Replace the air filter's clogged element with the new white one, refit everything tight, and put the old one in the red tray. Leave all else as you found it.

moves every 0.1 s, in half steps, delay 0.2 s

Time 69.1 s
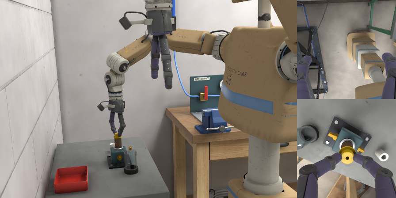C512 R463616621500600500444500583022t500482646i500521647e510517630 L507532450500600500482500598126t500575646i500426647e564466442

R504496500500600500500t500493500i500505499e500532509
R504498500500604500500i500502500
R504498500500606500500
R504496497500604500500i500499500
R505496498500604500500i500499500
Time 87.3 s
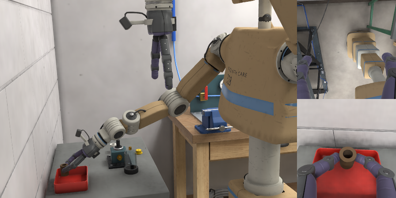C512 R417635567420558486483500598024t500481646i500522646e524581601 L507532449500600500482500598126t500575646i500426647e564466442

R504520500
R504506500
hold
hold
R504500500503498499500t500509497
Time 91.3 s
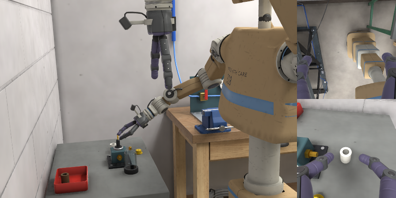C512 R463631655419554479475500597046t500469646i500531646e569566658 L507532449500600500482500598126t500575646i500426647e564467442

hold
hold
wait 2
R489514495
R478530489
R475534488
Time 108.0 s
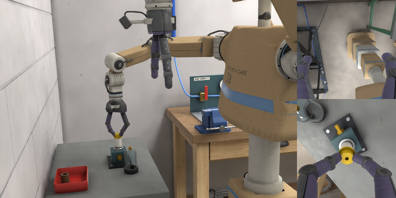C512 R463617621500600500411500546017t500484645i500517646e512528633 L506532450500600500482500598126t500575646i500426647e564466442

R502496496
hold
R502496496499500502500
hold
hold
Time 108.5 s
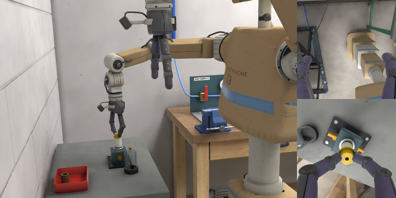C512 R462617621500600500442500581017t500484645i500517646e511529633 L507532450500600500482500598126t500575646i500426647e564466442

Rt500525487i500463479
R502494496t500509497i500486495
Rt500499500i500501500
R502494496500492500500t500497500i500503500
R504496497500456500500t500495500i500504500
R504496497500416500500t500493500i500505500
R503496499500402500500t500495500i500505500
R505496498500398500500i500503500
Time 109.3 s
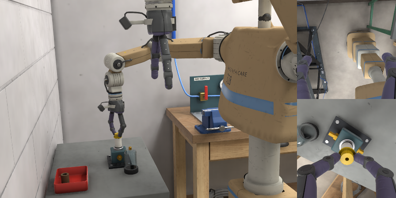C512 R462617621500600500425500566026t500479646i500522646e511529633 L506532449500600500482500598126t500575646i500426647e564466442

R504496500501398503500i500501500e497484496
R504494500499400502500
R504496500500396500500
R504496497500398500500
R504496497500398500500
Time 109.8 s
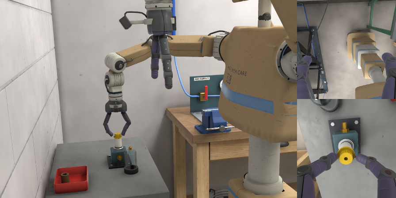C512 R462617621500600499403500475033t500475646i500525646e511525632 L507532450500600500482500598126t500575646i500426647e564466442

R504496497502398501500
R504496497502400501500e495498493
R503494499500398500500
R504496500500396500500e496504494
R504496497500396500500
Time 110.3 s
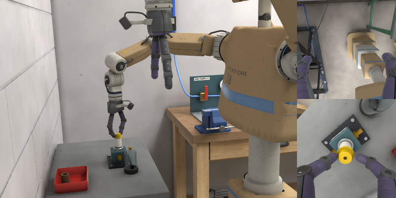C512 R462617621500600500466500406033t500475646i500525646e511523631 L507532449500600500482500598126t500575646i500426647e564466442

R505496498500398500500e495502491
R504494497500400500500e495502493
R503498499502398501500
R503498499502398501500e495504496
R504496497499398502500e499510502
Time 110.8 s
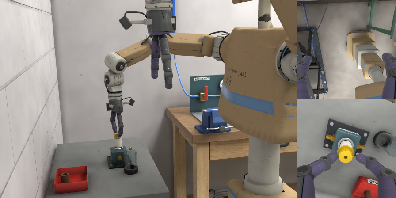C512 R462617621501600500559499419033t500475646i500525646e510522631 L507532450500600500482500598126t500575646i500426647e564466442

R505496498500400500500
R504496500500398500500e495502496
R504496497500398500500
R504496497502398501500e496504494
R504494497502396501500
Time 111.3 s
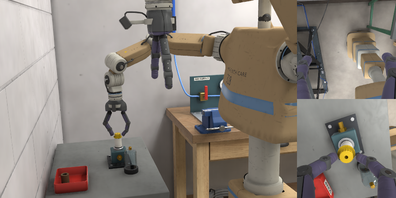C512 R463617621500600500600500494033t500475646i500525646e511523632 L507532450500600500482500598126t500575646i500426647e564466442

R504496500500396500500e497502496
R503496499500398500500
R504496500500400500500e497504496
R504496497499400502500
R503498499500400500500
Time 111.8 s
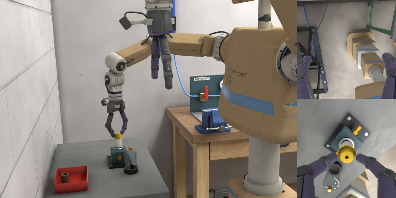C512 R463616621500600501552499586033t500475646i500525646e511523632 L507532450500600500482500598126t500575646i500426647e564466443

R503494499500398500500
R504494497500398500500
R504496497500406500500
R504496500500442500500
hold
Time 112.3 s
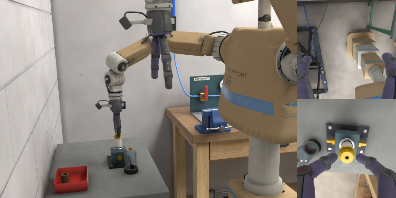C512 R463616621500600500459500591033t500475646i500525646e511519630 L507532450500600500482500598126t500575646i500426647e564466443

R503496499500498500500
hold
R504496497
Rt500504500i500495500
R504498497499502502500
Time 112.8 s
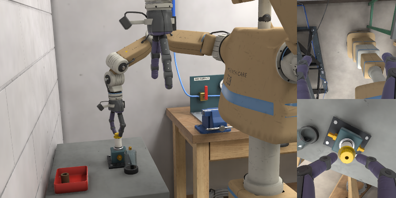C512 R463616621500600500444500583033t500475646i500525646e511519630 L506532450500600500482500598126t500575646i500426647e564466443

R504500497t500504500
R505500498500502500500t500504500i500495500
Rt500504500i500495500
R504496497t500504500i500501500
Rt500499500i500499499
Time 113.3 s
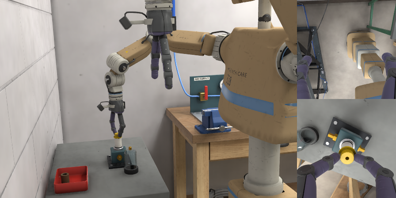C512 R463617621500600500446500584022t500482646i500520647e511519631 L506532450500600500482500598126t500575646i500426647e564466443

Rt500512495i500480492
R503498499502506501500t500524488i500462480
R504498497500544500500t500532481i500453469
R504496497500582500500i500455470
R504496497500596500500
R505496498500600500500t500530483
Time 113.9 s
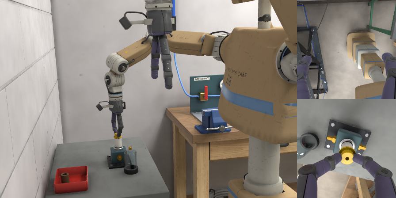C512 R462617621500600500475500597017t500484645i500518646e511521631 L506532450500600500482500598126t500575646i500426647e564466442

R505496498500602500500
R505496498500604500500
R505496498500602500500
R506496496500602500500
R506496496500602500500
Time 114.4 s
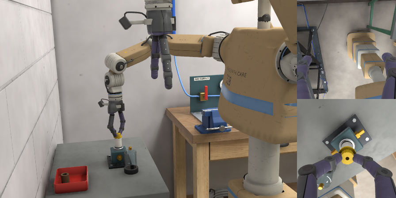C512 R462617621500600500566500575017t500484644i500518646e511525632 L506532450500600500482500598126t500575646i500426647e564466442

R506496496500600500500
R506496496500602500500e495506491
R506496496498600499500
R507496495498600499500e495502493
R507496495500600500500e495496493
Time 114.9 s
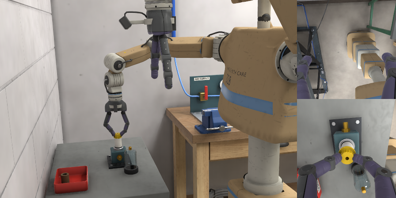C512 R462617621500600500599500487017t500484645i500518646e511528633 L506532450500600500482500598126t500575646i500426647e564466442

R505496494500604500500e495500491
R505496494500600500500e495504491
R505496494500602500500e495506493
R505496494498602499500e497502492
R505496494498602499500e497502492
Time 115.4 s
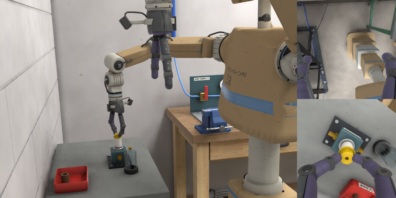C512 R463617621500600500546500411017t500484645i500517646e511528633 L507532450500600500482500598126t500575646i500426647e564466442

R504496493500602500500e495502491
R503496495500602500500e493498492
R503496495500600500500
R503496495500600500500e496504494
R503496495499602502500 Le494502508
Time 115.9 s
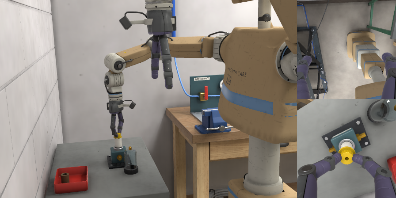C512 R463617621501600500452500412017t500484645i500517646e511528632 L507532449500600500482500598126t500575646i500426647e564466442

R503496495499600502500e499500497
R503496495500600500500
R502496496500600500500e495504493
R502496496499602502500e499500497
R502496496499604502500e497496496
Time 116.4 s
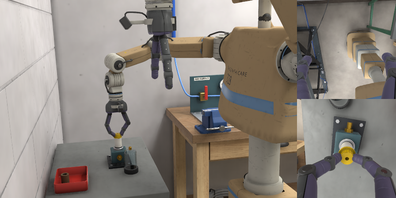C512 R463617621500600500402500481017t500484645i500517646e511528633 L507532449500600500482500598126t500575646i500426647e564466442

R504496497500604500500
R504496497500600500500
R504496497500596500500
R504496497500558500500
R504496497500520500500
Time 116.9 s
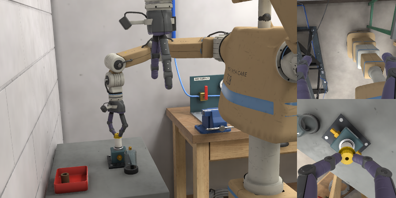C512 R463617621500600500435500576017t500484645i500518646e512529633 L506532450500600500482500598126t500575646i500426647e564466442

hold
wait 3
R505496498
R506496496
hold
hold
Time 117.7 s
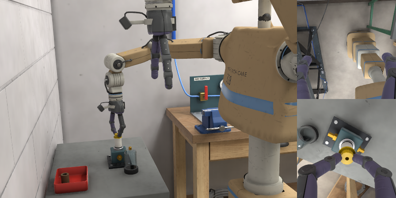C512 R463617621500600500442500581017t500484645i500518646e512530633 L506532450500600500482500598126t500575646i500426647e564466442

Rt500516493i500474489
R505494498t500501500i500499500
Rt500498500i500502500
R505496498500492500500t500496500i500503500
R505496498500456500500t500496499i500503499
R504496497500418500500t500497500
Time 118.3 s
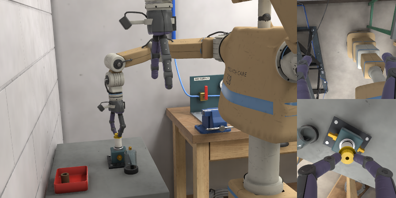C512 R463617621500600500442500581021t500482645i500520647e512530634 L507532449500600500482500598126t500575646i500426647e564466442

R504496497500402500500e494486490
R504496497499400502500
R503496499500400500500t500498500
R503496499500400500500t500497501i500501501
R503496499500396500500e492484489
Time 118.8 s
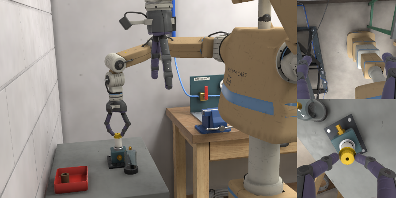C512 R463617621500600499401500514028t500478645i500523646e512527633 L506532449500600500482500598126t500575646i500426647e564466443

R505496498500400500500
R504496497499398502500
R504496497499398502500t500499500
R504496500502398501500e495500493
R503496499502398501500
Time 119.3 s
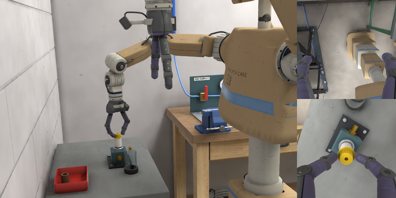C512 R463617621500600499433499426032t500476646i500524647e511523632 L507532449500600500482500598126t500575646i500426647e564466443

R503498499500396500500e494504490
R504496497500398500500e495508491
R505496498500398500500
R504496497500400500500e494504495
R504496497502398501500
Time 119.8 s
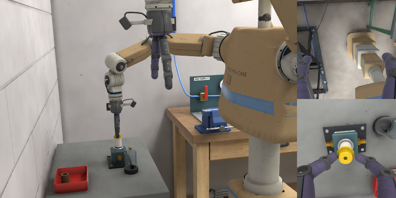C512 R463617621501600499525499403033t500475646i500524647e511523632 L506532450500600500482500598126t500575646i500426647e564466442

R505496498502398501500e496504494
R504496497500398500500
R503498499500398500500
R503496499500396500500e495504496
R504494497499400502500
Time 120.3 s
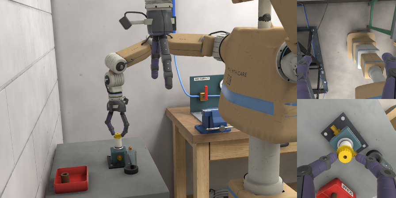C512 R463617621501600500590499456033t500475646i500524647e511523631 L507532449500600500482500598126t500575646i500426647e564466442

R504496500499398502500e499502497
R503496499500396500500e495502493
R504498497502396501500
R504496497502398501500e497506496
R503494499500398500500
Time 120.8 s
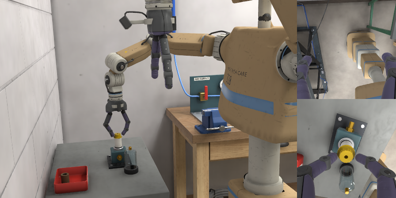C512 R463617621501600500581499559033t500475646i500524647e511522631 L507532450500600500482500598126t500575646i500426647e564466442

R504498500500400500500e497504496
R504496497499398502500
R504496497500396500500
R504496497500398500500
R504496497500408500500e495480487
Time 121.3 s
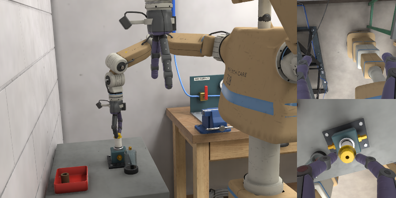C512 R463617621500600500496500600033t500475646i500524647e511521632 L507532450500600500482500598126t500575646i500426647e564466442

R503496499500442500500
hold
hold
hold
hold
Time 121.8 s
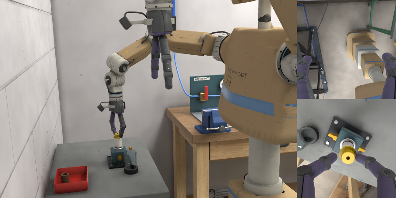C512 R463617621500600500444500583033t500475646i500524647e511519630 L506532450500600500482500598126t500575646i500426647e564467443

R503496499t500505500i500495500
R502496501499502502500
R503496499t500505500i500495500
Rt500505500i500495500
Rt500505500i500499500
R504496497500508500500t500505500
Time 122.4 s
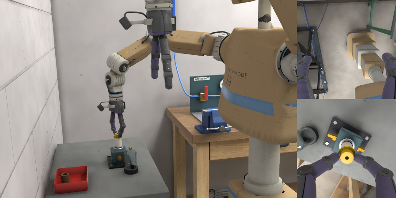C512 R463617621499600500445500584024t500480646i500520647e511519631 L507532450500600500482500598126t500575646i500426647e564467443

R504496497500544500500t500511495i500480492
R503496499500582500500t500523488i500462480
R503498499500598500500t500532481i500451467
R504496497500602500500i500453468
R504496497501604498500t500532481
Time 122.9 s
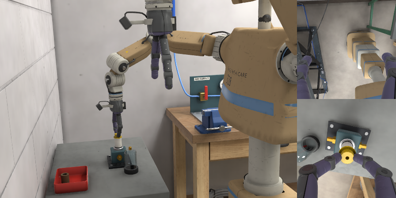C512 R463617621499600500475500597019t500483646i500518647e511520631 L507532449500600500482500598126t500575646i500426647e564467443

R504496497501604498500
R505496498500602500500
R505496498500602500500
R505496498500602500500
R506496496502600501500
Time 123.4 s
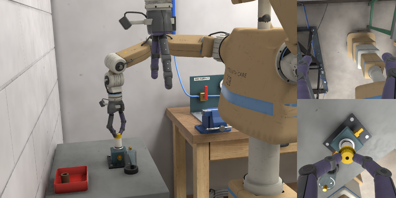C512 R462617621500600500566500575017t500484645i500518646e511525632 L506532449500600500482500598126t500575646i500426647e564467443

R506496496500602500500
R506496496500602500500e493502492
R506496496500602500500
R506496496500602500500e495498491
R506496496500602500500
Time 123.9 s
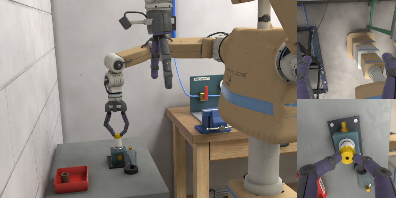C512 R462617621500600501599500487017t500484645i500518646e511528633 L506532450500600500482500598126t500575646i500426647e564466442

R504496495500600500500e494502490
R504496495500602500500e495496488
R504496495500602500500
R504496495500600500500e495506493
R504496495500600500500
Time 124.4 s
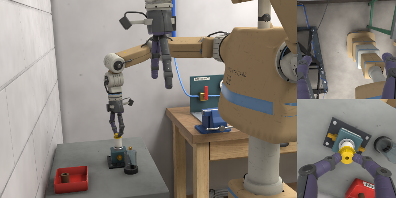C512 R462617621501600500536500407017t500484645i500517646e511528632 L507532450500600500482500598126t500575646i500426647e564466442

R503496495499604502500e497500496
R503496495499600502500
R503496495500602500500e495498491
R503496495500602500500 Le493502505
R503496495499602502500
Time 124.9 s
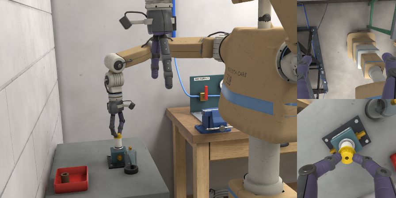C512 R463617621500600500452500412017t500484645i500517646e511528633 L507532450500600500482500598126t500575646i500426647e564466442

R502496496499602502500e499502497
R502496496500600500500e495496491
R502496496500600500500 Le495502506
R502496496499600502500
R502496496499604502500e496504498
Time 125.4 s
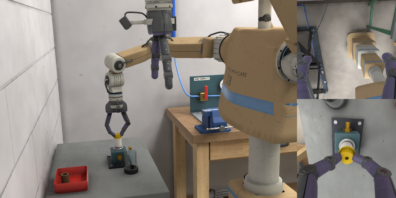C512 R463617621500600500400500500017t500484645i500518646e511528633 L507532449500600500482500598126t500575646i500426647e564467443

R502496496500604500500
R502496496500596500500
R504496497500558500500
R503496499500520500500
hold
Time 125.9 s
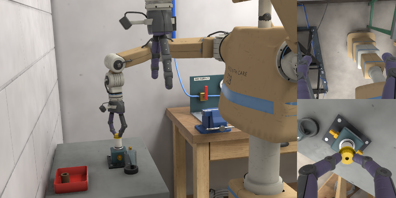C512 R463617621500600500439500579017t500484645i500518646e512530633 L507532449500600500482500598126t500575646i500426647e564466442

hold
R504494497t500517492i500473488
Rt500499500i500499500
Rt500498500i500502500
R504494497500492500500t500496500i500504500
R504496497500456500500t500495500i500505500
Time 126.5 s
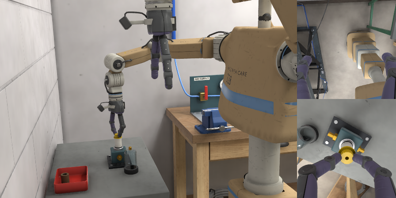C512 R463617621500600500442500581019t500483645i500518647e511530633 L506532450500600500482500598126t500575646i500426647e564466442

R505496498500418500500t500494500i500505500
R504496500499402502500i500503500
R504496500499398502500
R505496498500398500500e494486490
R504496497502398501500
